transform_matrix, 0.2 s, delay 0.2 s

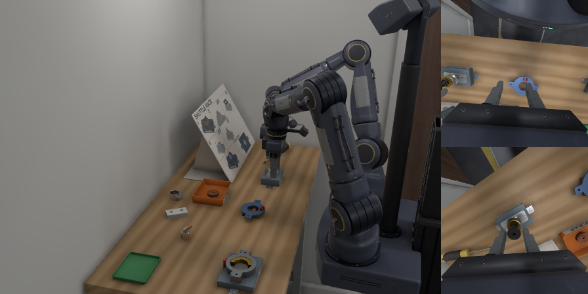R 406 -245 960, 0 0 -100, 36 93 0, 36. L 345 -35 999, 0 0 -100, -8 100 0, 48. Base. Camera -4 1431 1737, 32 -86 -40, -94 -34 0
right matrix: -0.933 0.360 -0.001 0.406 0.360 0.933 0.001 -0.245 0.001 0.000 -1.000 0.960; gripper: 0.036
left matrix: -0.997 -0.077 -0.002 0.345 -0.077 0.997 -0.001 -0.035 0.002 -0.001 -1.000 0.999; gripper: 0.048
base: 0.000 0.000 0.000

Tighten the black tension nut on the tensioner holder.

right matrix: -0.875 -0.483 -0.003 0.407 -0.483 0.875 0.001 -0.245 0.002 0.002 -1.000 0.960
left matrix: -0.997 -0.077 -0.002 0.345 -0.077 0.997 0.000 -0.035 0.002 0.001 -1.000 0.999
